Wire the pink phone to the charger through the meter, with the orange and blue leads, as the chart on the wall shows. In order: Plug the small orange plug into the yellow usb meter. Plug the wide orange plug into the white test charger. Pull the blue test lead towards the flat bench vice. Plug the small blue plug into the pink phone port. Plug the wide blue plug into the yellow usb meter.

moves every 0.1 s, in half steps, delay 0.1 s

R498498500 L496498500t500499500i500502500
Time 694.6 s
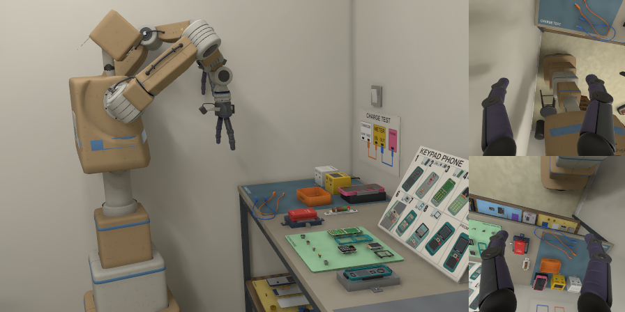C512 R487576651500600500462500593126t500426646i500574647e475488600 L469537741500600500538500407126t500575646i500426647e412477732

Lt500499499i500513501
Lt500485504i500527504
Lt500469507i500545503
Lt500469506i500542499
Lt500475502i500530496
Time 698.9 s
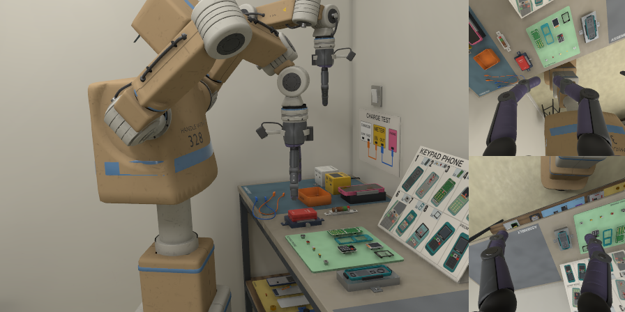C512 R534576498500600500520500598126t500426646i500574647e494488460 L568537583500600500480500402020t500518646i500482646e517477605

B517468475
B514475479
B510481484
B507488490
hold
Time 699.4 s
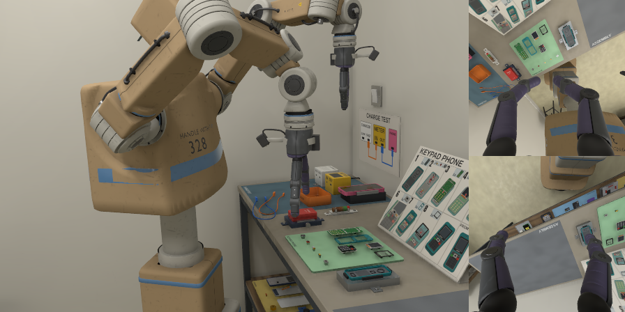C512 R532576477500600500528500596126t500426646i500574647e491488444 L573537558500600500472500404020t500518646i500482646e524477587

hold
hold
hold
hold
hold
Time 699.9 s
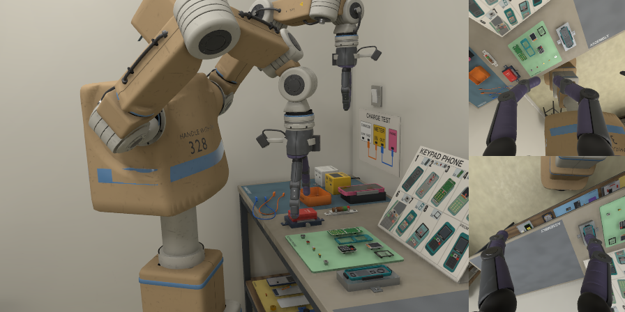C512 R532576476500600500528500596126t500426646i500574647e491488443 L574537558500600500471500404020t500518646i500482646e524477586

hold
hold
L496500503
R498506502e511524493 L496508503e497504506
R498522502e518554486 L498522502e495514507
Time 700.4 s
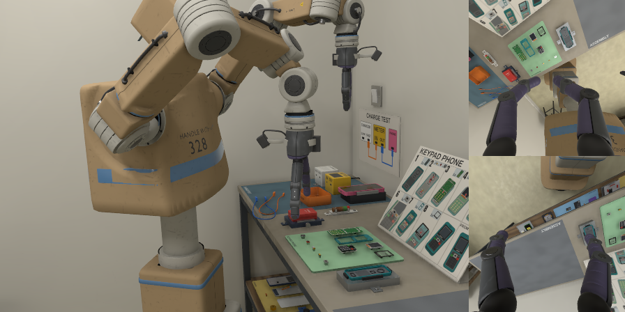C512 R533576476500600500528500596126t500426646i500574647e491490443 L574537558500600500471500404020t500518646i500482646e524477587

R498536502e520574484 L498536502e497532506
R498546502e520582486 L498548502e503542506
R498554500e520584486 L496554503e507546509
R498550502e517576492 L496550503e505546505
R498544502e513566496 L496544501e502546500
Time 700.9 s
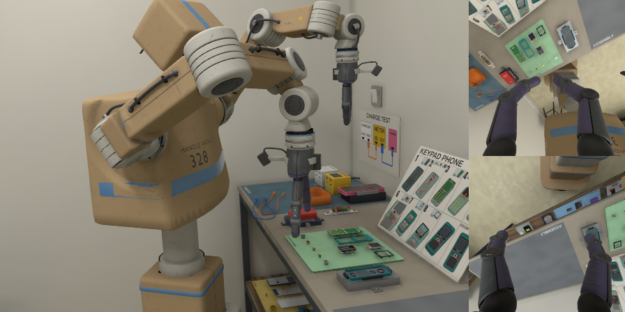C512 R533588476500600500528500596126t500426646i500574647e496510438 L574549558500600500471500404020t500518646i500482646e524487590

R498542502e510558499 L498542502e502544498
R498540502e506548501 L498540504e502542498
R498538502e504542500 L498538504e502542498
R496532501e502540502 L496534503e499540494
R498518502e500530502 L496520501e495534489
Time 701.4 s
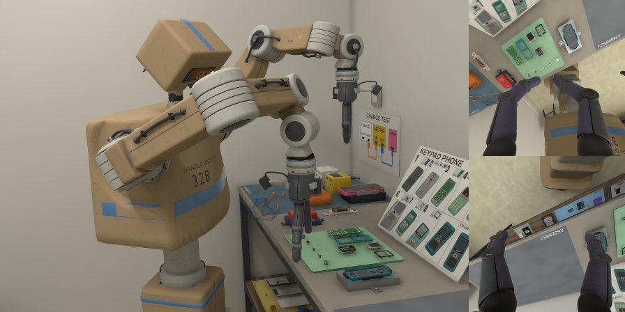C512 R533600476500600500528500596126t500426646i500574647e497523438 L574561558500600500471500404020t500518646i500482646e523497591

R498504502 Le497518490
hold
hold
hold
hold
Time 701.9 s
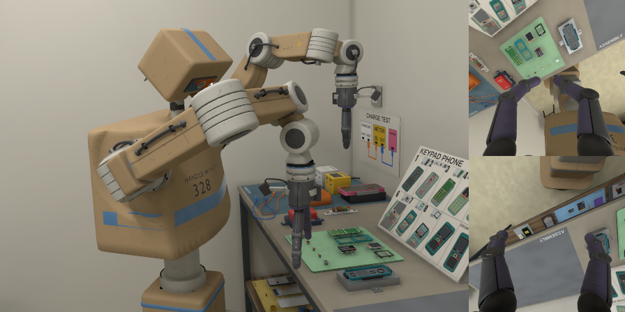C512 R533601476500600500528500596126t500426646i500574647e497524438 L574563558500600500471500404020t500518646i500482646e522499590

hold
L496502498496498503500
L495510489487496510500
L494516479478494517500
L493516473469490524500e546524548
L492512467458486531500
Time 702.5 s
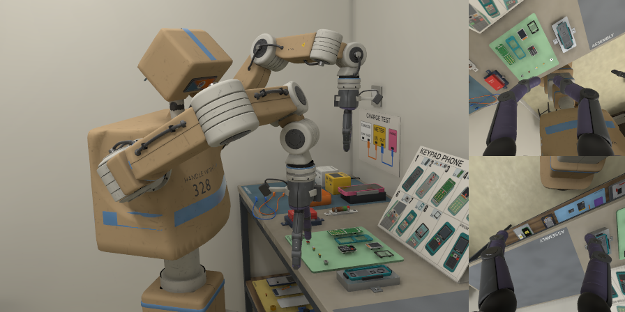C512 R533601476500600500528500596126t500426646i500574647e497524438 L573565554491599488476486404020t500519646i500482646e529502597

L496500469451480536500
L507484479445474542500e565562591
L519468492440468545500e560574606
L533454514438464547500e548586615
L545444540440460545500e534592613
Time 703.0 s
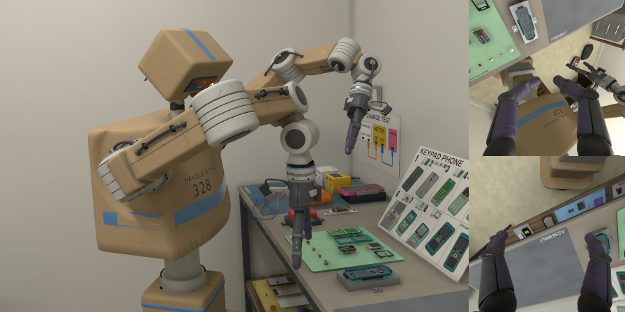C512 R533601476500600500528500596126t500426646i500574647e497525438 L575561547467574441510441420020t500519646i500482646e544518622

L558438568442458543500e521594611
L563438590447458540500e501588605
L563444609451458536500e486584599
L554452615458460531500e480574584
L545460612465466524500e473558569
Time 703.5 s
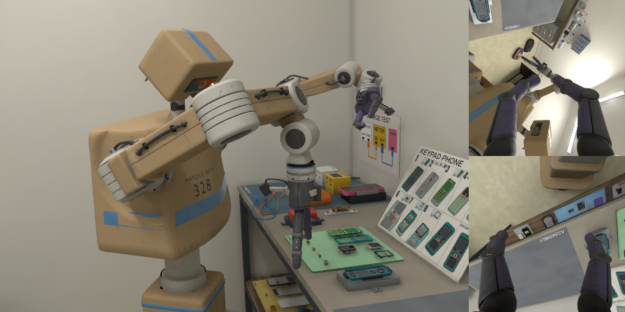C512 R533601476500600500528500596126t500426646i500574647e496524438 L591545567479526406557425467020t500519646i500482646e542539650

L532470599473474519500
L519478575482480512500
L507486541489488507500
L500492516
hold
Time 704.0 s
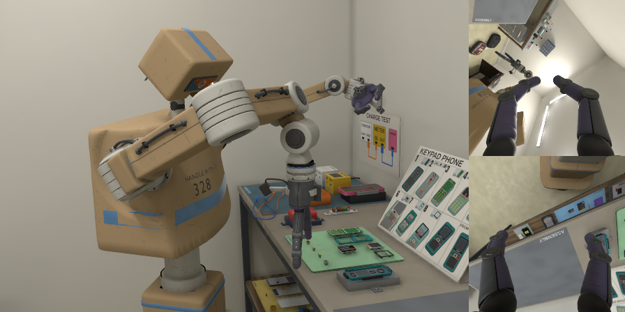C512 R533601476500600500528500596126t500426646i500574647e497524438 L598539588496506400570429493020t500519646i500482646e537546659

hold
L496498498
hold
hold
L497498496500498504500
L499498494499496508500
